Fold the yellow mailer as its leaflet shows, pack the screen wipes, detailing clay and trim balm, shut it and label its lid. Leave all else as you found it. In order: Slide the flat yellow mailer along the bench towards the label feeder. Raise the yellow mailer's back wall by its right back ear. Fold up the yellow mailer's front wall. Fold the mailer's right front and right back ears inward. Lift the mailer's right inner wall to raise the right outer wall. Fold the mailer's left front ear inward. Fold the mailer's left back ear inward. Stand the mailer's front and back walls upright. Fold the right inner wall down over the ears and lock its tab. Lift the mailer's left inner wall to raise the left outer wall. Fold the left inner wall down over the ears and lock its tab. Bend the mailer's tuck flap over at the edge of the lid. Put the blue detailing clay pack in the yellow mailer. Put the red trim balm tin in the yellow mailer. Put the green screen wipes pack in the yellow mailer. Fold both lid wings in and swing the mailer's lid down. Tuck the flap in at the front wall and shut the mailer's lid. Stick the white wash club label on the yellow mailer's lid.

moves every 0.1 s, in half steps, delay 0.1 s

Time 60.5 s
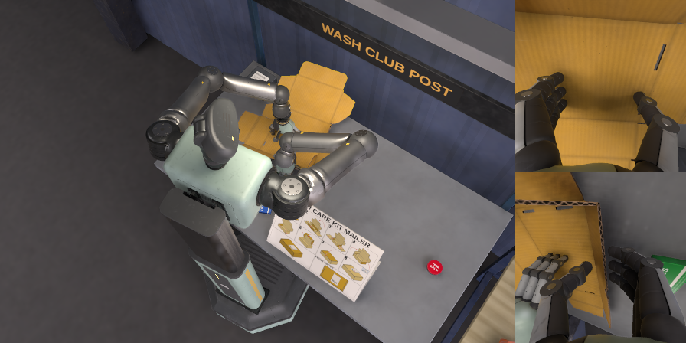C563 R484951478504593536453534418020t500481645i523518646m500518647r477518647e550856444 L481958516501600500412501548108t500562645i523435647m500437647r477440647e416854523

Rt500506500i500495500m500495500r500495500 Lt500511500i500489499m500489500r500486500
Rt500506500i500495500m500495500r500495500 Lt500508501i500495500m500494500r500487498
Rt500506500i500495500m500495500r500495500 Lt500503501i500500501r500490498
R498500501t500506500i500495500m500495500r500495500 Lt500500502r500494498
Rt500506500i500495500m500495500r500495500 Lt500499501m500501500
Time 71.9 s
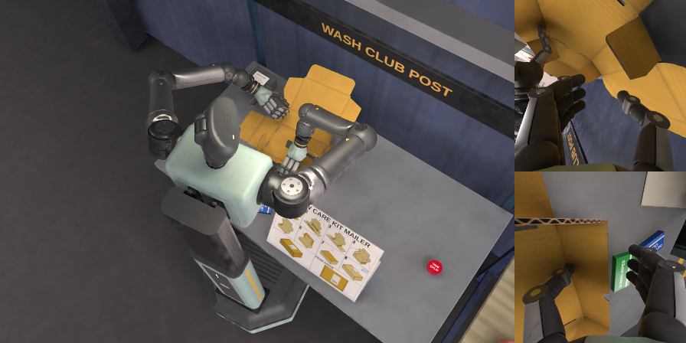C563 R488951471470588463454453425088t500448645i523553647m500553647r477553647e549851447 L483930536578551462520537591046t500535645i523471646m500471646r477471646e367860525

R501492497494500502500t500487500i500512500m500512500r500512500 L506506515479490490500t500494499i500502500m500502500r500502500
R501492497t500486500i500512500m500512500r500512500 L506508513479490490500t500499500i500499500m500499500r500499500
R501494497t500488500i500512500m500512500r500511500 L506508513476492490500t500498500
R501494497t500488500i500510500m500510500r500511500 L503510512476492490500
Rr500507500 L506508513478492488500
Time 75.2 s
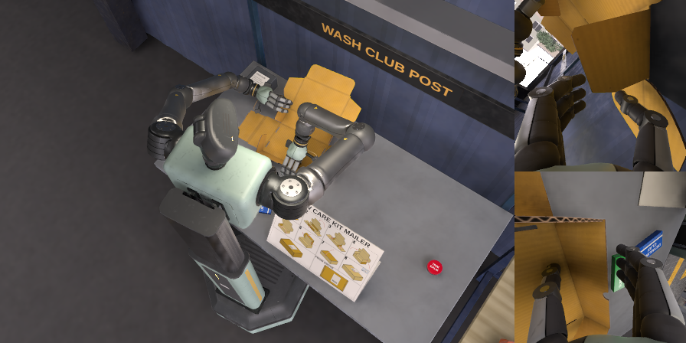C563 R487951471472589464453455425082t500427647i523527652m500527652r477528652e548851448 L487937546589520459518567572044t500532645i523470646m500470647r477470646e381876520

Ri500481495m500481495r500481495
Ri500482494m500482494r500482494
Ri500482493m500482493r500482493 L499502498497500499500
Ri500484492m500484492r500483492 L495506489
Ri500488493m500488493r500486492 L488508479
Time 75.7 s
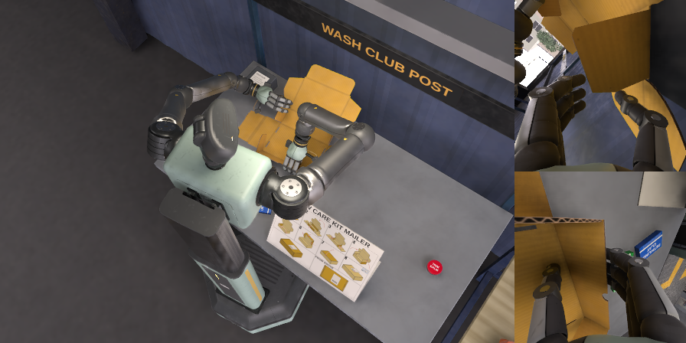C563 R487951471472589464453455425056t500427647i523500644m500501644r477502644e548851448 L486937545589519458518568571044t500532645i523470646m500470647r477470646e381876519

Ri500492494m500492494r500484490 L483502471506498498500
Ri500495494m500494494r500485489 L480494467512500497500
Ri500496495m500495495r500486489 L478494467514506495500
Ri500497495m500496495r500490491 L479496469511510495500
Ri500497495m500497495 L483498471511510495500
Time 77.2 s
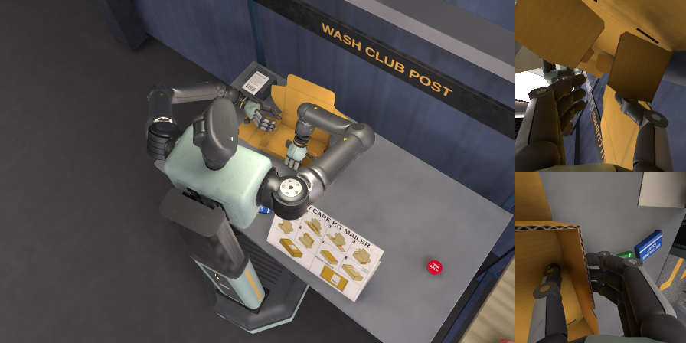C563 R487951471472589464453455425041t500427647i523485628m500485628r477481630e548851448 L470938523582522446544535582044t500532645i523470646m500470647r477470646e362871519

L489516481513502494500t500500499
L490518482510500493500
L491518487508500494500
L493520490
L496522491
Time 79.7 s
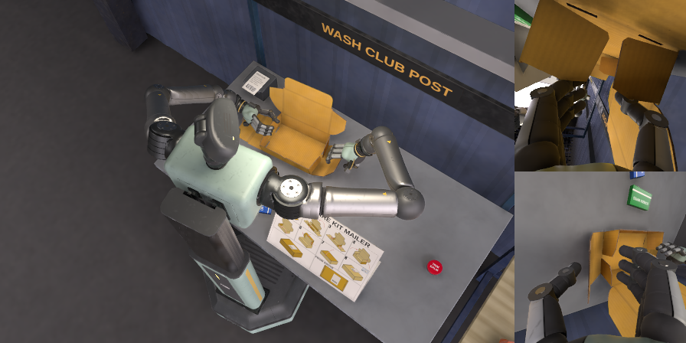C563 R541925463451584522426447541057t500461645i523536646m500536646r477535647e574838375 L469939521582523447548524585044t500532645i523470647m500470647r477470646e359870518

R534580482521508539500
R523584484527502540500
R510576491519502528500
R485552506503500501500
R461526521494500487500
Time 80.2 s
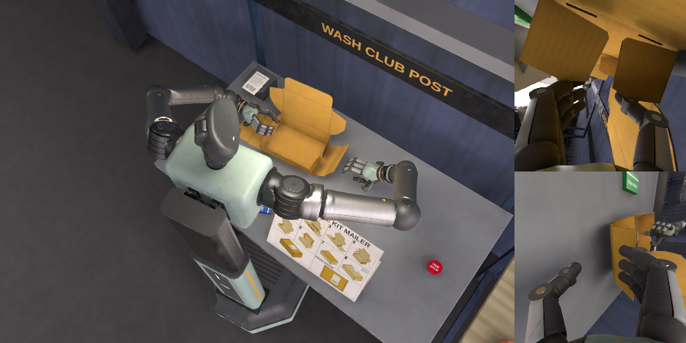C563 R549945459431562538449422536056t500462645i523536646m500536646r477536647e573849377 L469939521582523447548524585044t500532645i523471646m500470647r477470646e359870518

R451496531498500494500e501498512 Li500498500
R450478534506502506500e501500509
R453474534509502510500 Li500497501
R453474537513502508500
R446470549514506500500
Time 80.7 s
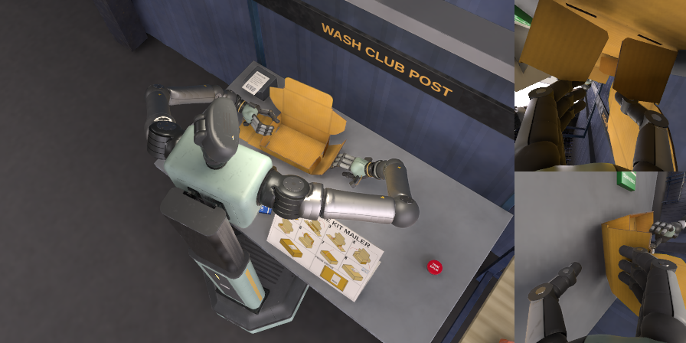C563 R536943468431561540450420534056t500462645i523536646m500536646r477536647e573850379 L469939521582522447548524585044t500532645i523470646m500470647r477470646e359870518

R440470562514508493500 Lt500503501
R438480569513508491500
R441494566512508492500
R459510550
R471524532497502492500e498514540
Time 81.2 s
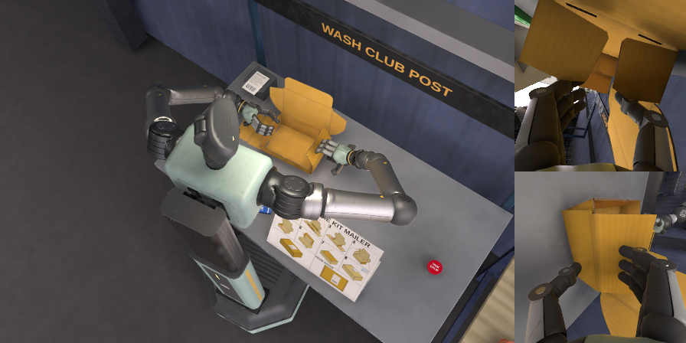C563 R521938485437559551447420527056t500462645i523536646m500536646r477536646e572854384 L469939521582522447548524585044t500532645i523469647m500470647r477470646e359870518

R478530525486502476500e500502550 Li500499500
R482532520476504461500e499496563
R485534513471504457500i500499501 Lt500503500
R487530509475502464500
R494518502488500479500i500498501
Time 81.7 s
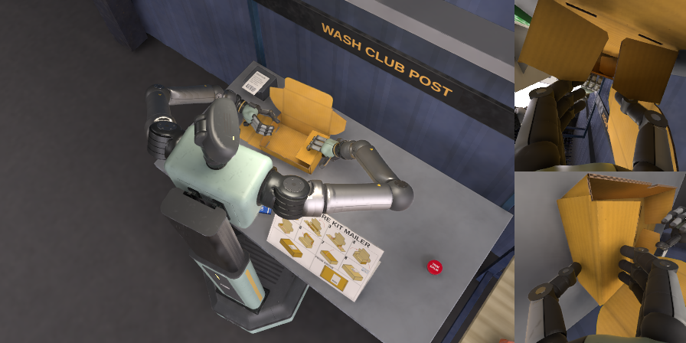C563 R516947491457581540429442541057t500462645i523538647m500536646r477536646e571854400 L469939521582522447548524585044t500532645i523470647m500470647r477470646e359870518

Li500499500
Ri500497500
hold
hold
R497502499499500498500
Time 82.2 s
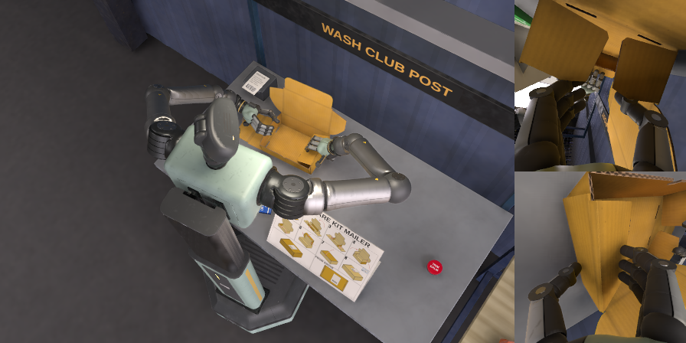C563 R516948491462584538426447542057t500462645i523537647m500536646r477536646e571854401 L469939521582522447548524585044t500531645i523470647m500470647r477470646e359870518

Ri500497500 Lt500485500i500511500m500512500r500511500
R499500498 Lt500482499
Ri500497499 Li500508501r500511500
Lt500493501i499499502
Lt500501502i498493503
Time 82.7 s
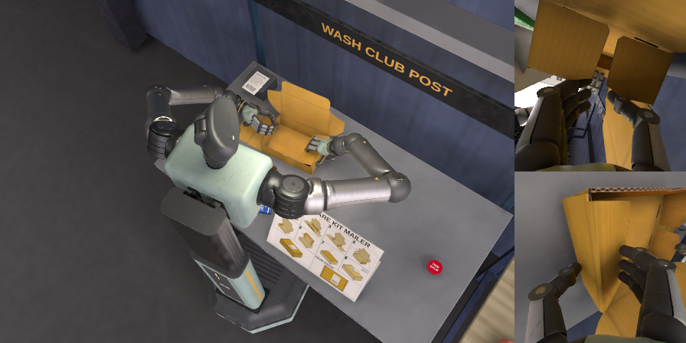C563 R516948491462584538426448543057t500462645i523536647m500536646r477536646e571854401 L469940521582523448547524585018t500517644i523481647m500481647r477481646e359871518

Lt500506503i498492503
Ri500498500
hold
hold
Ri500498501
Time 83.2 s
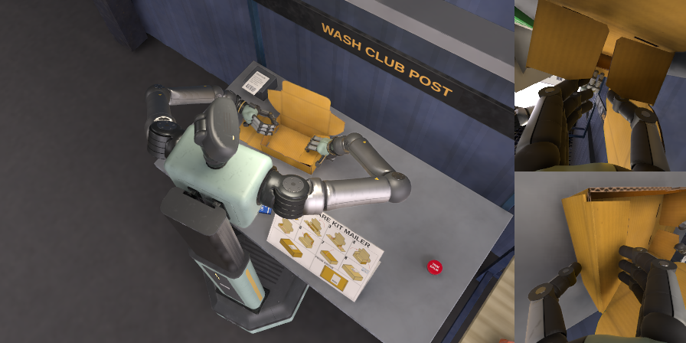C563 R516948491462584538426448543057t500462645i523535646m500536646r477536646e571854401 L469940521582522447548524585020t500520647i523476650m500482647r477482646e359871518

hold
hold
Ri500498500
R500500500504504495500t500503500i500499500m500497500r500497500 L497510495498500501500i500500501
R502500499513510487500t500505500m500495500r500495500 L496512493495500503500i500503500
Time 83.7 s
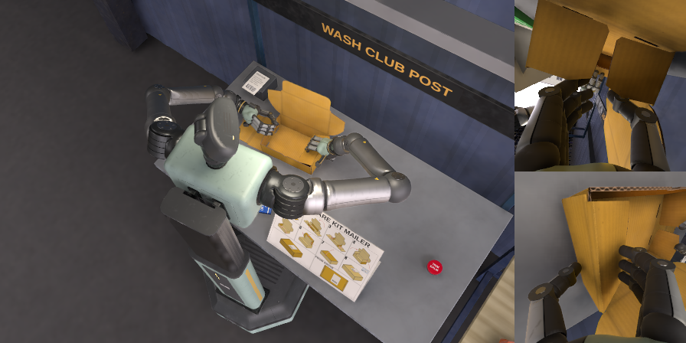C563 R516948491462584538426448543057t500462645i523535647m500536646r477536646e571854401 L469940521582522447548524585020t500520647i523476650m500482647r477482646e360871518

R506498498522516478500t500505500i500500499 L496514493493500504500i500505500
R506498498526518475500t500505500i500499500m500495500r500495500 L496514493493498504500i500505500
R504498499526518475500t500505500i500499500m500495500r500495500 L497514495493498504500i500502501
R506498501526518475500t500505500i500500501m500495500r500495500 Lt500504501
R507500503526520475500t500505500m500495500r500495500 L498514497
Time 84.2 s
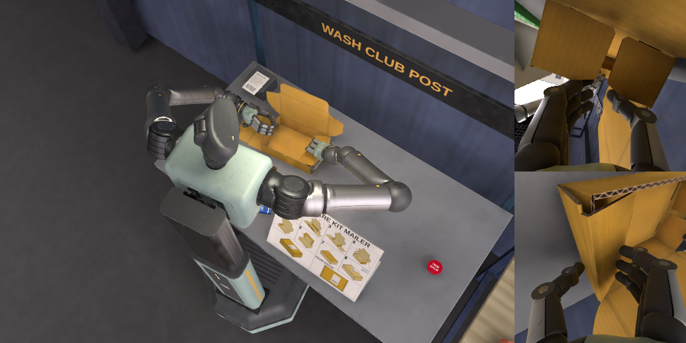C563 R518948491486579559422454544044t500468645i523537647m500530646r477529647e571858392 L468940520581522447547530583019t500519647i523482650m500482647r477482646e360871518

R506506501526520475500t500505500m500500501r500495500e487538492
R506512501526518475500t500500499i500499500m500501500r500495500
R508514502525518473500t500499500r500495500e469568501
R510518500522518475500i500499500r500495500e462576501
R509520499510512483500i500500499r500495500e472554505
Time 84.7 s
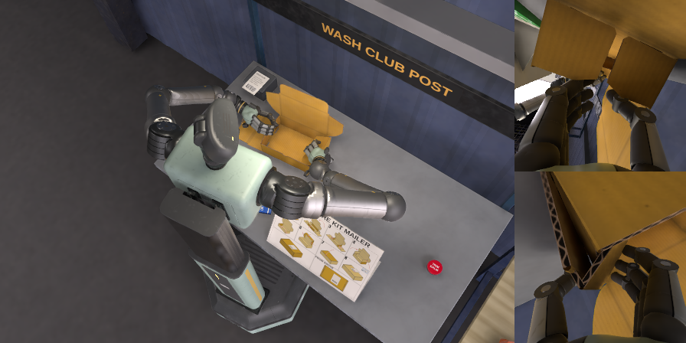C563 R519949491514564576421461547043t500470645i523541647m500531647r477522646e565872391 L468940520582523447546530583019t500518647i523483650m500482647r477482646e360871518

R508518502t500501500i500499500m500499500r500499500e487524509
Rt500506499i500497500m500496500r500497499
Rt500510497i500495500m500494499r500494498
Rt500512497i500494500m500493499r500491498
R506504501499500498500
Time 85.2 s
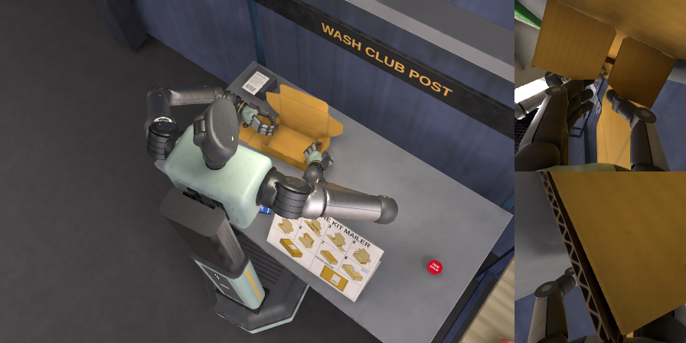C563 R520951491519561577420463548037t500476644i523538647m500530647r477524647e563875391 L468940520581522447547530583019t500518647i523483650m500482647r477482646e360871518

Rt500508498i500495499m500492498r500490498
Ri500495499m500492499r500489498
R504502499t500503502i500495500m500496500r500496500
Rt500505501i500497501m500497501r500494499
Ri500493499m500499501
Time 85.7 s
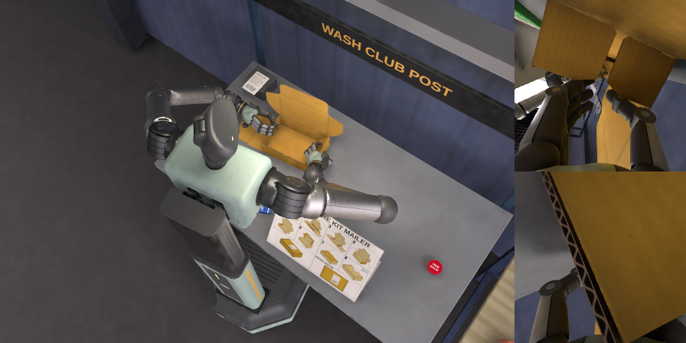C563 R520952491519561577420464548026t500483643i523531646m500527647r477522647e563876392 L468940520582522447547530583019t500518647i523483650m500482647r477482646e360871518

Ri500493499m500498501
R504500502i500493499m500497500
Ri500493498
Ri500493498m500498500r500494499
hold
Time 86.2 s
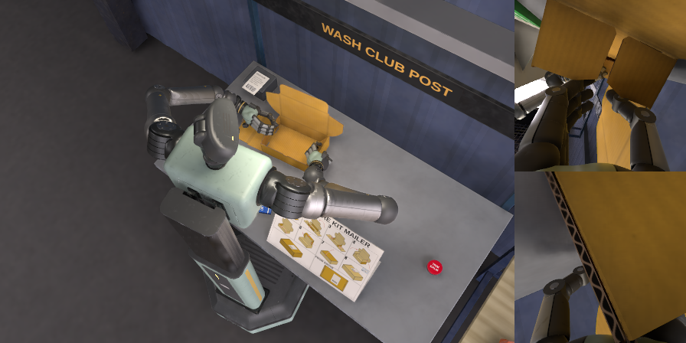C563 R520952491519561577420465549022t500486644i523526646m500525648r477522647e563875391 L468940520582522447547530583019t500518647i523483650m500482647r477482646e360871518

hold
hold
R502502503493500486500
R501504504487500473500
R499506506487502473500
R501508504488502479500
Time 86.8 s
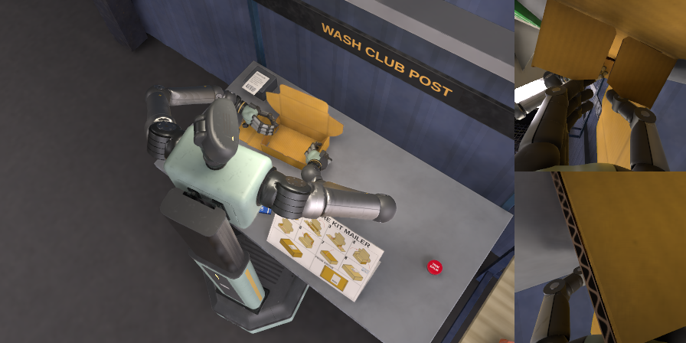C563 R520952491527563573417477551021t500486644i523525645m500524648r477520647e561879397 L468940520582523447546530583019t500518647i523483650m500482647r477482646e360871518

R499508503492500481500
R498508504495502482500
R498510504493502483500t500502500r500497500
R496510505495502482500t500503500r500497500
R496510505498504482500r500497500
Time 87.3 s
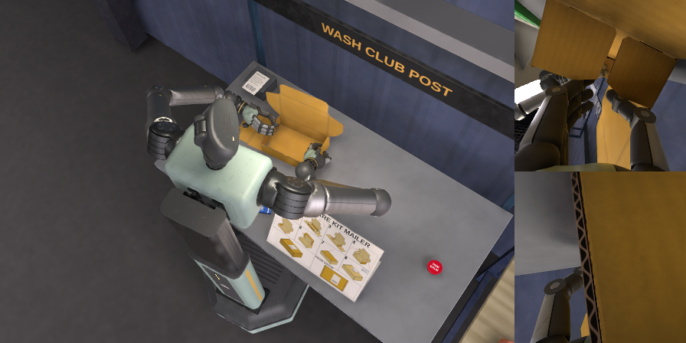C563 R521952491535565568414493551019t500487643i523523645m500524648r477518647e559880402 L469940520581523447547530583018t500518647i523483650m500482647r477482646e360871518

R497510507500504486500 Li500499500
Li500502500
Li500505500
R500510507504504492500 Li500506500
hold
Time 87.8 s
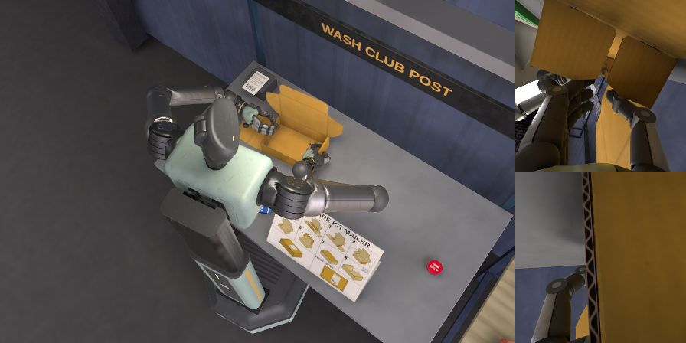C563 R520953490538565566414499551018t500489644i523522644m500524648r477517647e557881405 L469940520581523447547529583019t500519647i523485650m500482647r477482646e360871518

Li500503500
hold
Ri500497499e482508538
R500512510505506489500t500502500i500496499r500497500
R500514510502508484500t500503500
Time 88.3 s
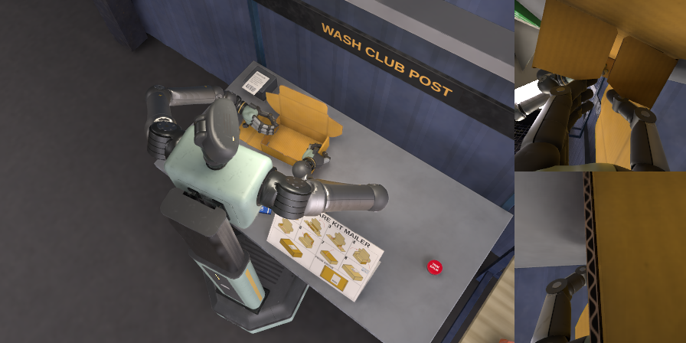C563 R520953490539565565414500551018t500489644i523522644m500524648r477517647e557881407 L469940520582523447546529584019t500519647i523487651m500482647r477482646e360871518

R500514510499506481500i500496499
R500514510498504479500t500503500i500496499r500497499
Ri500496498r500497499
R501514512
hold
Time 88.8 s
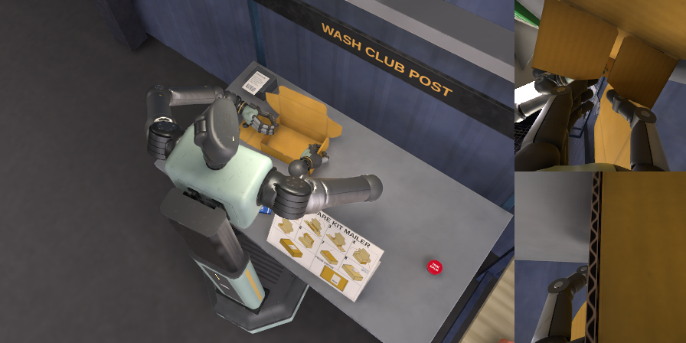C563 R520953490545564562415509551016t500491644i523519643m500524648r477515647e554882415 L469940520582522447547529583019t500519647i523488651m500482647r477482646e360871518

hold
R503510512501506494500
R503506512499508496500r500497500
R502506511501508494500
R502506511502504492500r500496499e480490557
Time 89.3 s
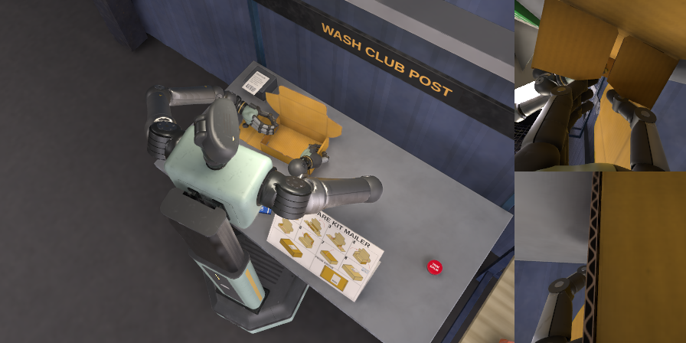C563 R520953490545566560416510553016t500491644i523518643m500524648r477514647e553882415 L469940520582523447546529584019t500519647i523488650m500482647r477482646e360871518

R502508511503504491500i500497499e483484564
R503510512504504492500r500496499e481486558
R504514509507504493500e481490554
R504516509507504493500e476492555
R504518509e473492557
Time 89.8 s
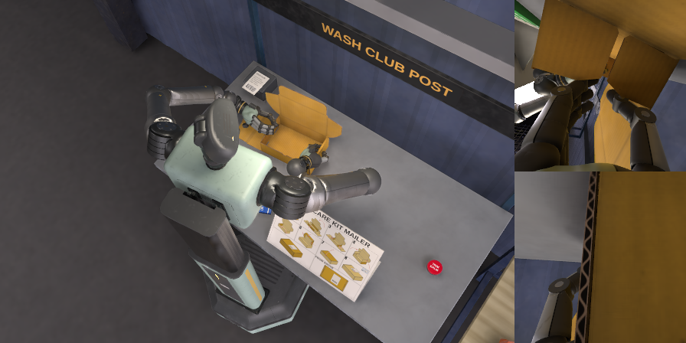C563 R520953490546564561416511553016t500490644i523518643m500524648r477513647e553878421 L468940520582523447546529584019t500519647i523488650m500482647r477482646e360871518

R505520511508504490500e472494562
Re470498559
hold
hold
R505516511506504494500t500501500i500499500r500498500
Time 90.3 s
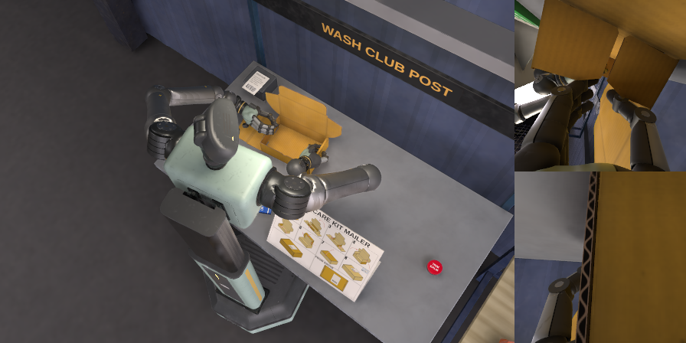C563 R520953490547564561416512553016t500490645i523518643m500524648r477513647e553877423 L468941520582522447547529583019t500519647i523488650m500482647r477482646e360871518

R505510511504502495500t500501500i500499500r500499500
R505506511502502496500t500499500i500501500m500501500r500501500
R505502511503504498500
R505500511504504499500t500498500i500502500m500502500r500502500
R502498511506502501500t500498500m500502500
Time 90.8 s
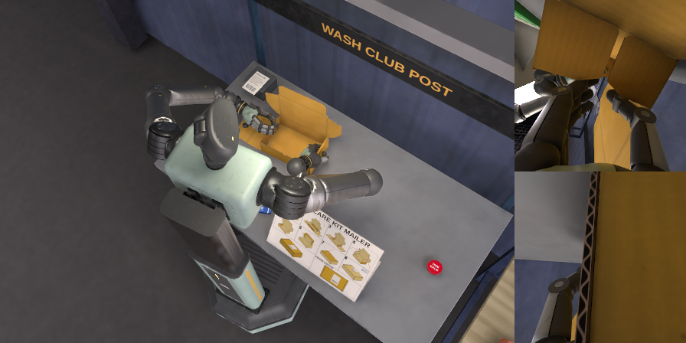C563 R520952490546566560416511553018t500489645i523519643m500525648r477515648e554879418 L468941520582522447546529584019t500519647i523489650m500482647r477482646e360871518

R503498508t500494500i500505501m500505500r500505500
Rt500487500i500513502m500507499r500510499
Rt500483500i500520503m500509499r500512499
Rt500483500i500524502m500510499r500513499
R501500502t500484500i500525501m500511500r500512500
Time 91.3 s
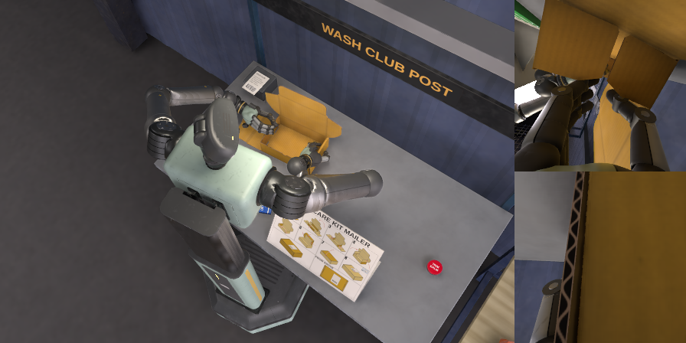C563 R520952491546565560416510554038t500477645i523535646m500533647r477524647e554879418 L468941520582522447547529583019t500519647i523489650m500482647r477482646e360871518

Rt500488500i500522499m500509500r500510500
Ri500515498m500505500
Ri500500499m500501500
Ri500490501
Ri500487502
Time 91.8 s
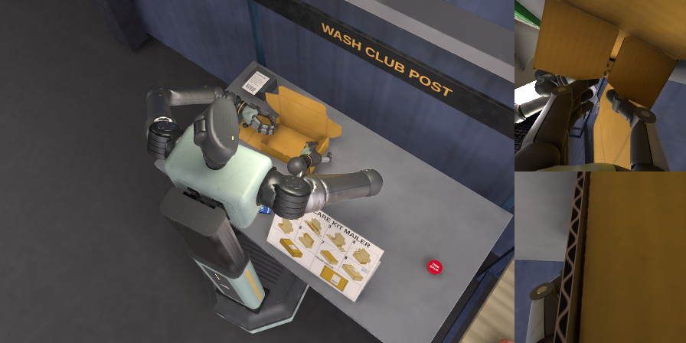C563 R520952491546565560416510554061t500463645i523557645m500542647r477535647e554879418 L468941520582522447547529583019t500519647i523489650m500482647r477482646e360871518

Ri500489501m500499499
Ri500491501
Ri500492500m500499500
R497496499506500508500t500504500i500501500m500497500r500496500
R494486494516500523500t500505500i500503500m500495500r500495500
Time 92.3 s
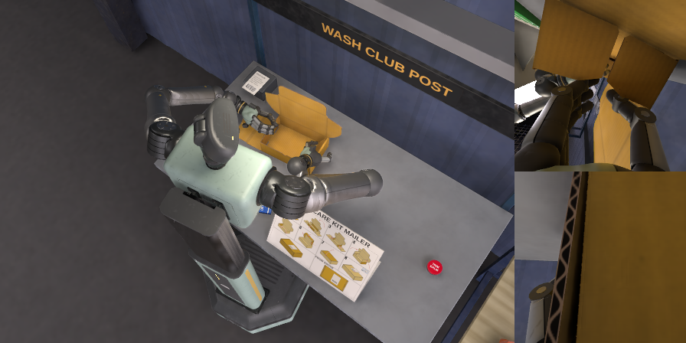C563 R520952492546565561416509554060t500463645i523545647m500541646r477536647e555880415 L468941520582522447547529583019t500518647i523489650m500482647r477482646e360871518

R496484491519500528500m500495500r500495500
R498490494517498525500t500505500i500502500m500495500r500495500
R501496497513498520500t500505500m500495500r500495500
R501498497512500518500t500505500m500495500r500495500
R499500498512500518500t500505500m500500501r500495500
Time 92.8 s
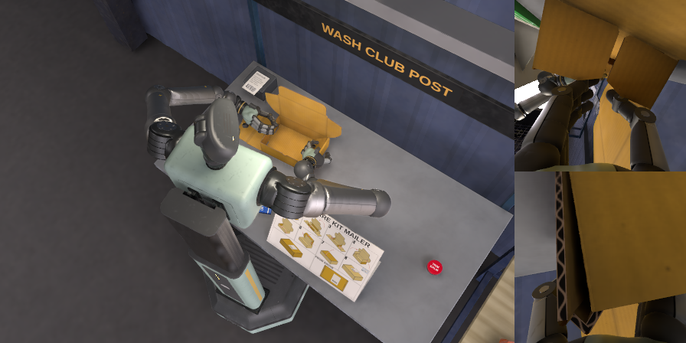C563 R519950491532564570417483553048t500469645i523549647m500535647r477529647e560880397 L468941520582522447546530583019t500518647i523489650m500482647r477482646e360871518

R501500497512500518500t500506500m500501500r500495500
R503502498509500513500t500506500r500495500
R502506499t500506500r500495500
R499510498501500502500t500506500r500495500
R499512498t500506500r500499500
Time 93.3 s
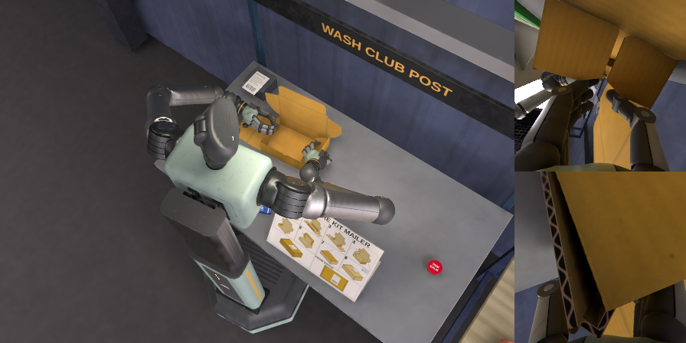C563 R519950491525562575420470552042t500477645i523549647m500536647r477524647e561879392 L468941520582523447546529584019t500518647i523489650m500482647r477482646e360871518

Rt500505500
R501508497t500505500
Rt500505500
Rt500502499i500499500m500499500r500497499
Rt500505498i500497500m500496500r500494499
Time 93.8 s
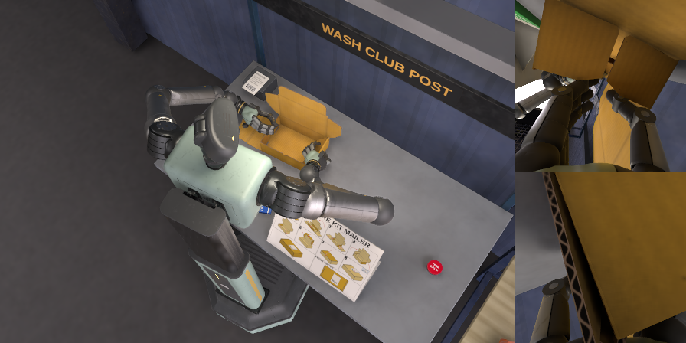C563 R519952491524562575420469552035t500483645i523549647m500536647r477525647e561879392 L468941520582522447547529583019t500518647i523489650m500482647r477482646e360871518

Rt500508499i500492500m500495500r500495500
Rt500511496m500497501r500496500
Rt500511496i500492500m500493499
Ri500492500m500493499r500496500
Ri500492499m500493498r500495499
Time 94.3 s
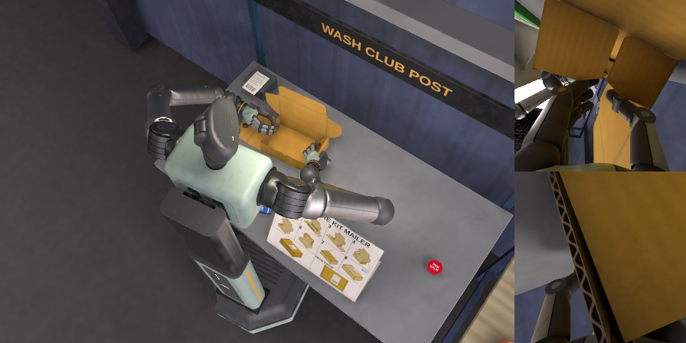C563 R520952491525562575420470552025t500487644i523541647m500530647r477525648e561879392 L469941520582523447547530583019t500518647i523489650m500482647r477482646e360871518

Ri500493499m500493498
Ri500493499m500493498
Ri500493499m500493498r500496500
Ri500493499m500493498r500496500
hold
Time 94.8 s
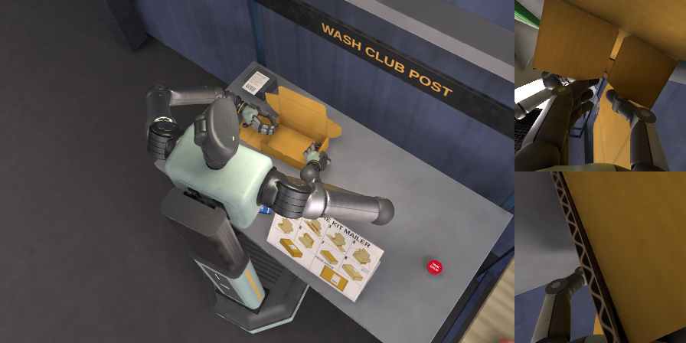C563 R520952491525562574420470552017t500488644i523530646m500523645r477523648e561879392 L468941520582523447546530583019t500518647i523489650m500482647r477482646e360871518

hold
hold
R494500502494500487500
R495504503486500476500e484516544
R495508503488500475500i500493498
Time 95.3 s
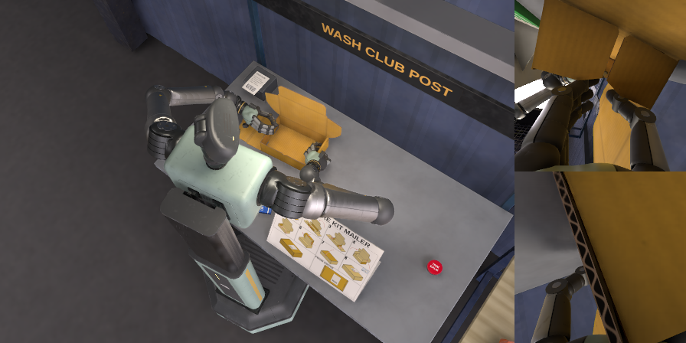C563 R520953491529563572418476553014t500489643i523527645m500520644r477521648e559881396 L469941520582523447546530584019t500518647i523489650m500482647r477482646e360871518

R494508502494500480500m500497499
R493508500495500482500i500493498r500498500
R493510500492500481500i500493498m500497499
R492510503491502480500i500493498m500496499
R493510504492502477500i500493498
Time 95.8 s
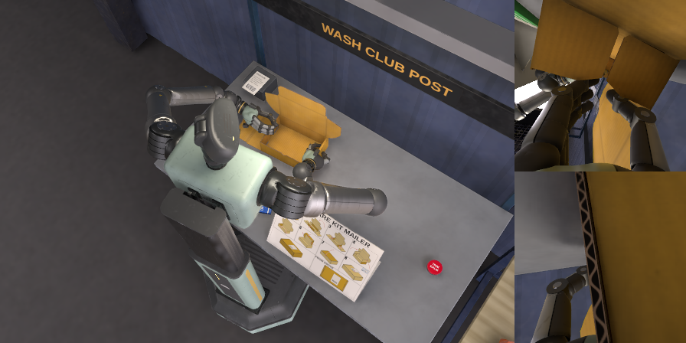C563 R520953490539563567415495553010t500491642i523519643m500519643r477519648e555884405 L469941520581523447547529583019t500518647i523489650m500482647r477482646e360871518

R496510505494502477500t500505498i500493498m500496499
R499510506495504479500
hold
R502512506502504489500t500505498m500497499
Rm500496499
